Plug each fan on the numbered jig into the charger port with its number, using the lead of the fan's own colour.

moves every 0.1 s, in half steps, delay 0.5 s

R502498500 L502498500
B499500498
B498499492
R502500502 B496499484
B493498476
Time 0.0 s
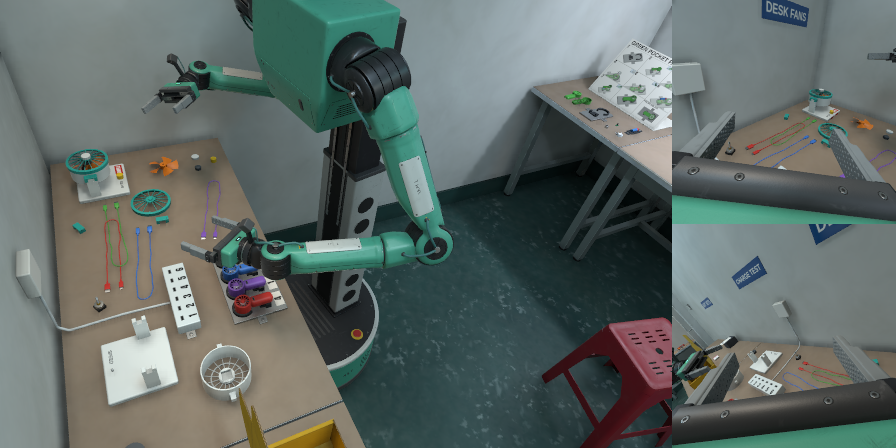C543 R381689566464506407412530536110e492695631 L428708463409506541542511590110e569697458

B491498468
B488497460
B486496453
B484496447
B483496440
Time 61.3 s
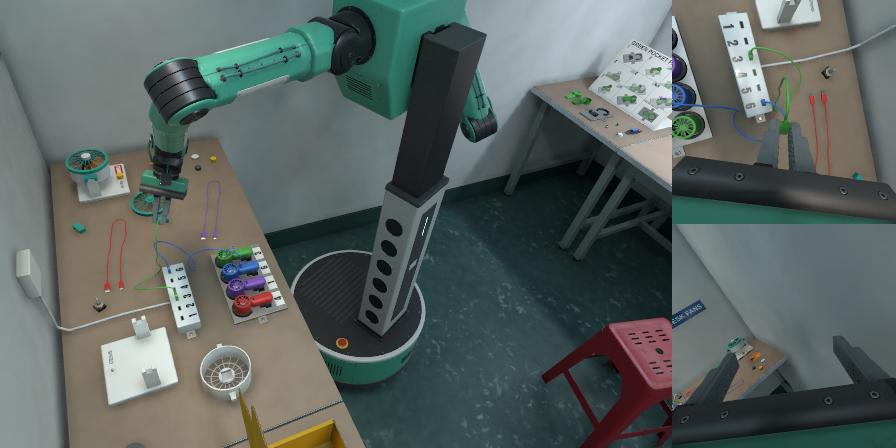C543 R540689686401506511513530594110e630695595 L400725486481590460402483507011e434604453

L574510537481532502500
L571512538481532502500
L567520537481534504500
L558530533482534506500
L543550526482534508500
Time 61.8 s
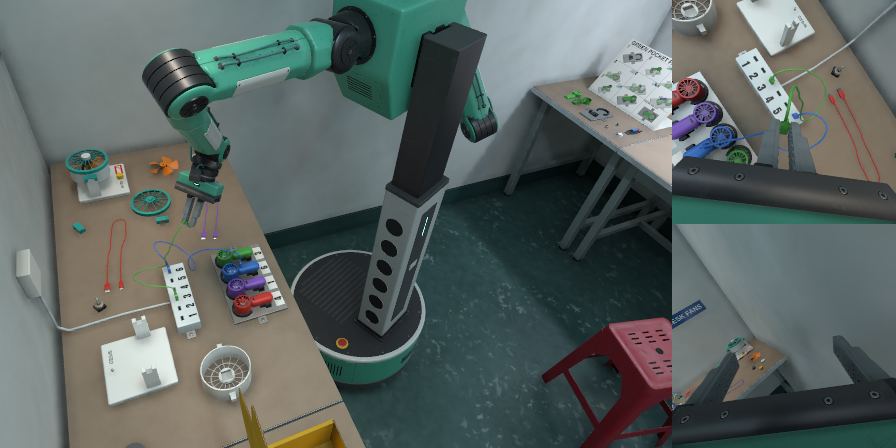C543 R540689686401506511513530594110e630695595 L420724487470583452408489539011e434611452

L530568521483534511500
L522576519483532511500
L520578519485532511500
L517576516485532511500e532580523
L513570513488530510500e525564524
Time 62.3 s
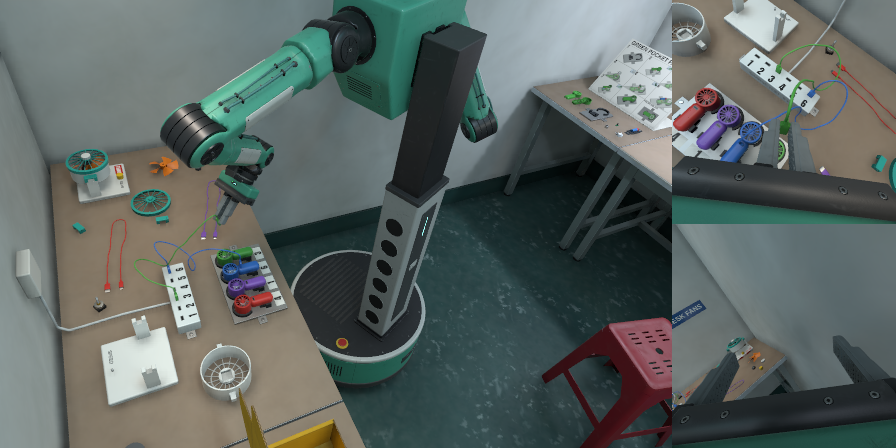C543 R540689686401506511513530594110e630695595 L437732496450572451426495567011e441639451

L506554510492522508500
L505540505495512505500
L502522502498506502500
L500510500
L500502500
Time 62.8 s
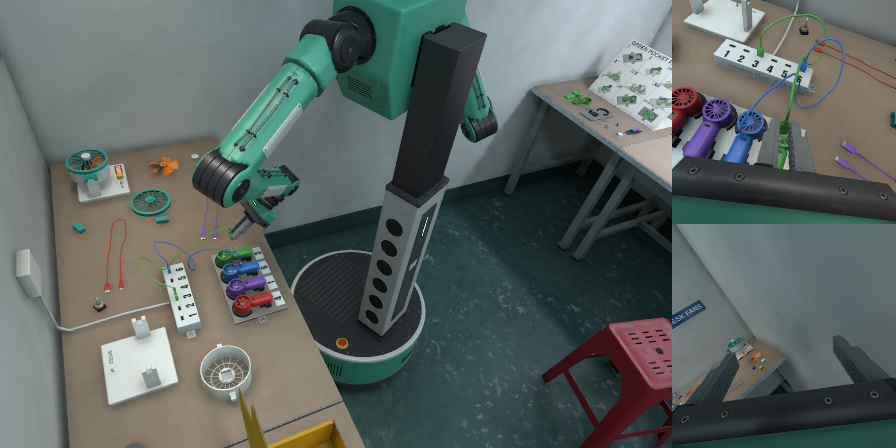C543 R540689686401506511513530594110e630695595 L441750500432560458446499584011e450662456

hold
hold
hold
hold
hold
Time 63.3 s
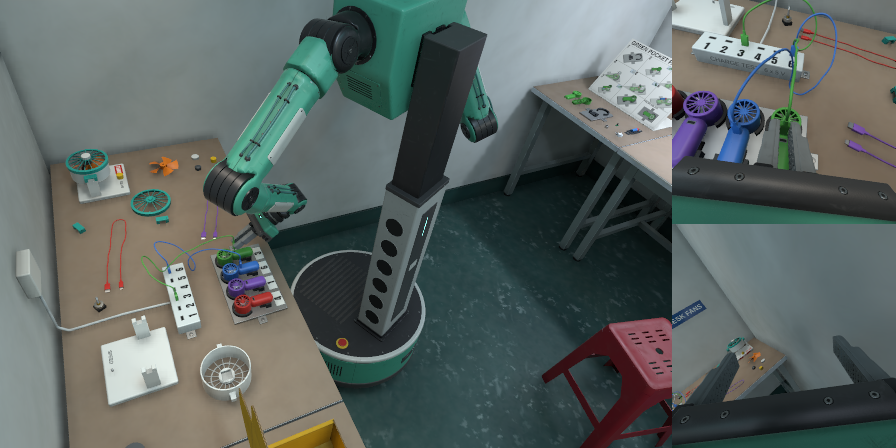C543 R540689686401506511513530594110e630695595 L442758501427557462454500589011e453666457

L500500500
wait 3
L501504504
L501508506500498502500
L501510506
L501510504499498504500
L502510502
L502510502
L500510500
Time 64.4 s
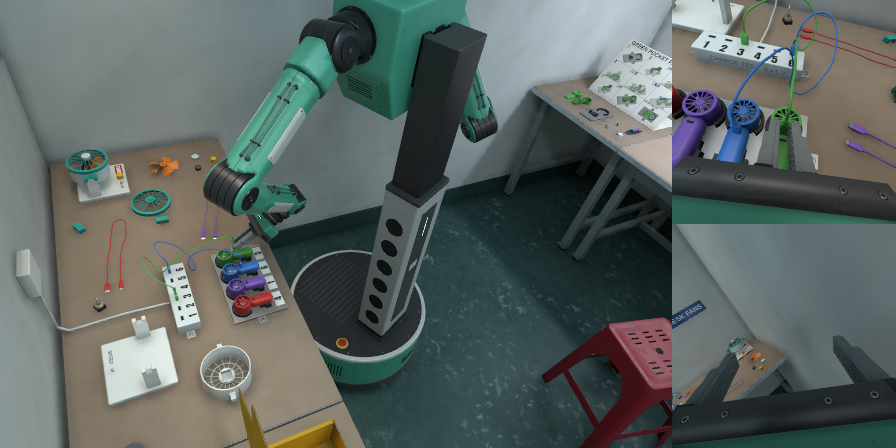C543 R540689686401506511513530594110e630695595 L442758501427557462454500589011e453667458

L500510500
L500512500500500498500
L500516500
L500520500503500497500
L500522502
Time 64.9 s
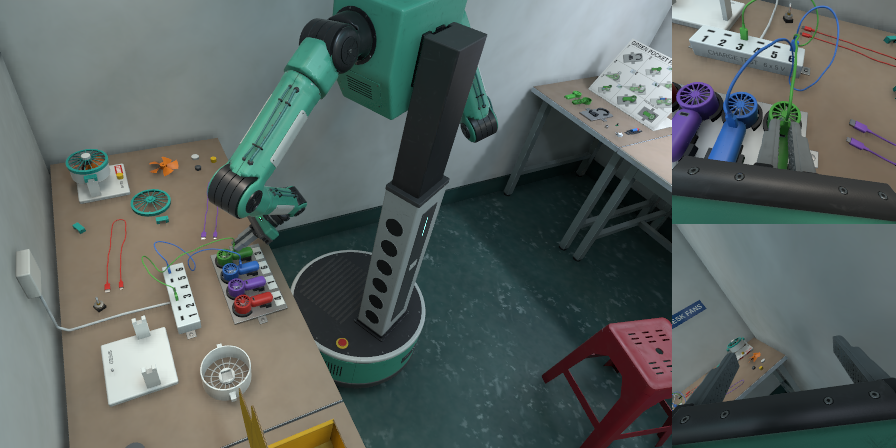C543 R540689686401506511513530594110e630695595 L442761502426555461452499588011e455670459

L502520502
L502518502
L500512500
L500504500503502495500
L500498500
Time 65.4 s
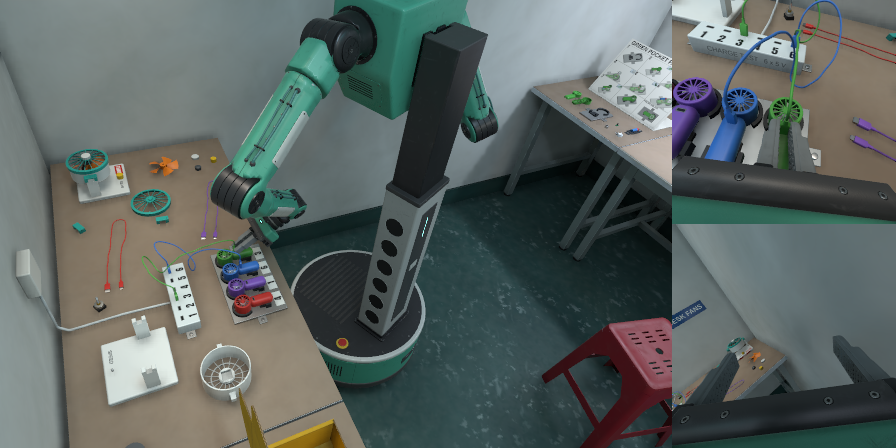C543 R540689686401506511513530594110e630695595 L442764502426554460452499588011e455672460

L500494502
L500492502
L502494500
hold
hold
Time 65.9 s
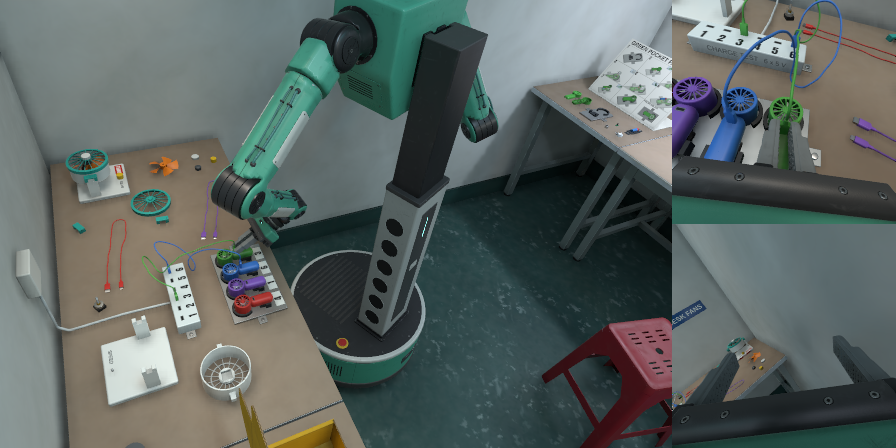C543 R540689686401506511513530594110e630695595 L442764502426555461453499588011e455671460

hold
L502504500
L502506500500500500511
L500504500
hold
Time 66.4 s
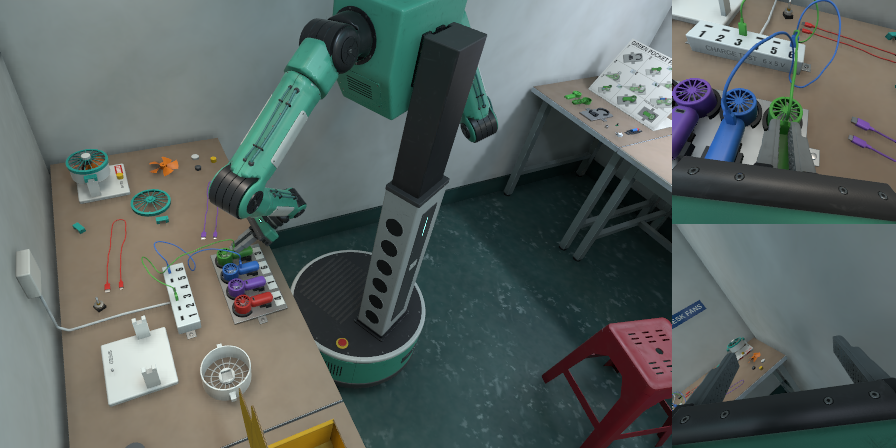C543 R540689686401506511513530594110e630695595 L442763502427556461453499588011e455670459

hold
L504498501
L509490504
L516480510
L524462513
L531444517501498496500
